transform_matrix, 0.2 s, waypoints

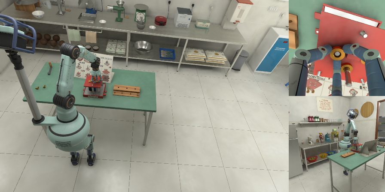R 380 -178 162, 0 -1 -100, 31 95 -1, 25, tips 0 -20 147, 19 11 146, -18 10 147. Base. Camera -977 -458 1437, 68 -11 -73, -3 -99 11
matrix: -0.951 0.308 -0.002 0.380 0.308 0.951 -0.006 -0.178 0.000 -0.006 -1.000 0.162; gripper: 0.025; thumb: 0.000 -0.020 0.147; index: 0.019 0.011 0.146; middle: -0.018 0.010 0.147
base: 0.000 0.000 0.000

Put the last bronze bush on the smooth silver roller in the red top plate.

matrix: -0.951 0.308 -0.009 0.380 0.308 0.951 -0.011 -0.178 0.005 -0.013 -1.000 0.162; gripper: 0.031; thumb: 0.000 -0.024 0.147; index: 0.023 0.013 0.146; middle: -0.021 0.012 0.147
